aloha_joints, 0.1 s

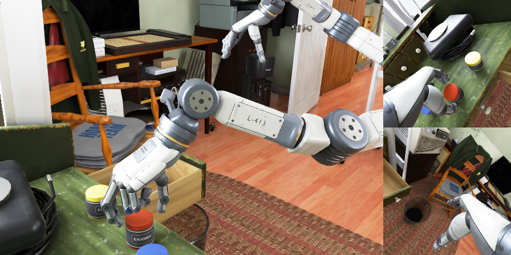R joints 117 3 -77 58 -105 95 -127, 530 31 1001, 0 0 -100, 100 0 0, 96, tips 15 -12 123, 21 106 124, 4 106 125, -13 107 122, -28 104 102. L joints 86 62 -44 35 43 -77 15, 468 636 843, -1 -3 -100, -64 -77 3, 60, tips 15 -9 125, 24 -85 126, 6 -84 125, -10 -40 66, -21 -39 60. Torso joints 352. Camera 132 1062 1217, 45 -81 -38, -87 -49 1
[1.506, 1.081, -0.769, 0.617, 0.756, -1.351, 0.264, 0.63, 0.015, -0.009, 0.125, 0.024, -0.085, 0.126, 0.006, -0.084, 0.125, -0.010, -0.040, 0.066, -0.021, -0.039, 0.060, 2.043, 0.054, -1.351, 1.012, -1.830, 1.654, -2.214, 1.00, 0.015, -0.012, 0.123, 0.021, 0.106, 0.124, 0.004, 0.106, 0.125, -0.013, 0.107, 0.122, -0.028, 0.104, 0.102, 0.352]

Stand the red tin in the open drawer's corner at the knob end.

[1.439, 1.093, -0.752, 0.629, 0.787, -1.323, 0.278, 0.56, 0.015, -0.012, 0.125, 0.024, -0.083, 0.126, 0.006, -0.079, 0.125, -0.010, -0.040, 0.067, -0.022, -0.039, 0.059, 2.043, 0.055, -1.351, 1.013, -1.830, 1.654, -2.213, 1.00, 0.015, -0.012, 0.123, 0.021, 0.106, 0.124, 0.004, 0.106, 0.125, -0.013, 0.107, 0.122, -0.028, 0.104, 0.102, 0.352]
